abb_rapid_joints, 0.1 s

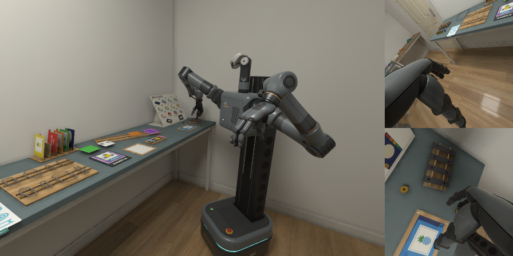R joints 118 53 109 111 -118 -59 26, 93 -592 892, 52 24 -82, -74 -35 -57, 56, tips 17 -4 124, 28 94 125, 6 44 75, -13 40 67. L joints -17 66 56 130 83 -98 17, 386 468 1046, 0 0 -100, -100 0 0, 96, tips 17 13 122, 29 -106 123, 6 -107 125, -18 -107 121. Torso joints 540. Base. Camera 830 963 1257, -40 -88 -27, -91 41 3
T_ROB_R: MoveAbsJ [118.4,52.9,109.3,110.6,-117.8,-59.5,26.0], vmax, fine, tool0;
T_ROB_R: g_MoveTo 55.8;
T_ROB_R: Set_thumb [16.9,-3.5,124.0];
T_ROB_R: Set_index [27.8,93.6,125.3];
T_ROB_R: Set_middle [5.6,43.9,75.2];
T_ROB_R: Set_ring [-13.1,40.1,66.7];
T_ROB_L: MoveAbsJ [-16.9,66.3,56.2,130.4,83.1,-98.3,17.0], vmax, fine, tool0;
T_ROB_L: g_MoveTo 96.0;
T_ROB_L: Set_thumb [16.9,12.7,121.9];
T_ROB_L: Set_index [29.1,-106.0,123.5];
T_ROB_L: Set_middle [5.6,-106.9,124.6];
T_ROB_L: Set_ring [-18.0,-107.0,121.0];
Set_torso [540.0];
Set_base [0.0,0.0,0.0];

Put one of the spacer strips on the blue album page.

T_ROB_R: MoveAbsJ [114.4,50.9,108.7,108.0,-119.7,-57.0,26.4], vmax, fine, tool0;
T_ROB_R: g_MoveTo 42.2;
T_ROB_R: Set_thumb [16.9,6.4,118.4];
T_ROB_R: Set_index [26.9,83.2,115.7];
T_ROB_R: Set_middle [5.6,43.9,75.3];
T_ROB_R: Set_ring [-13.4,40.8,65.9];
T_ROB_L: MoveAbsJ [-16.9,66.3,56.3,130.4,83.1,-98.4,17.1], vmax, fine, tool0;
